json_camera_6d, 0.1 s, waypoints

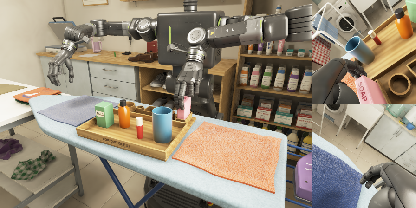R -406 -100 931, 7 96 29, -55 28 -79, 51, tips 15 14 124, 24 79 125, 7 80 125, -10 40 66, -22 39 60. L 98 -8 732, 3 93 37, 44 -35 83, 66, tips 15 -6 124, 24 -87 125, 6 -87 125, -10 -42 56, -22 -42 51. Base. Camera 1234, -2 -93 -37
{"right": {"position": [-0.406, -0.100, 0.931], "rotation": [0.835, 0.105, -0.541, -0.547, 0.276, -0.791], "gripper": 0.051, "thumb": [0.015, 0.014, 0.124], "index": [0.024, 0.079, 0.125], "middle": [0.007, 0.080, 0.125], "ring": [-0.010, 0.040, 0.066], "little": [-0.022, 0.039, 0.060]}, "left": {"position": [0.098, -0.008, 0.732], "rotation": [-0.897, -0.142, 0.418, 0.441, -0.346, 0.828], "gripper": 0.066, "thumb": [0.015, -0.006, 0.124], "index": [0.024, -0.087, 0.125], "middle": [0.006, -0.087, 0.125], "ring": [-0.010, -0.042, 0.056], "little": [-0.022, -0.042, 0.051]}, "base": [0.000, 0.000, 0.000]}

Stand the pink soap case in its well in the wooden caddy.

{"right": {"position": [-0.407, -0.100, 0.931], "rotation": [0.835, 0.105, -0.541, -0.547, 0.277, -0.790], "gripper": 0.050, "thumb": [0.015, 0.014, 0.124], "index": [0.024, 0.080, 0.125], "middle": [0.007, 0.080, 0.125], "ring": [-0.010, 0.040, 0.065], "little": [-0.021, 0.039, 0.060]}, "left": {"position": [0.098, -0.032, 0.722], "rotation": [-0.897, -0.148, 0.416, 0.441, -0.340, 0.830], "gripper": 0.076, "thumb": [0.015, 0.000, 0.124], "index": [0.024, -0.093, 0.125], "middle": [0.006, -0.093, 0.125], "ring": [-0.010, -0.042, 0.059], "little": [-0.021, -0.041, 0.052]}, "base": [0.000, 0.000, 0.000]}
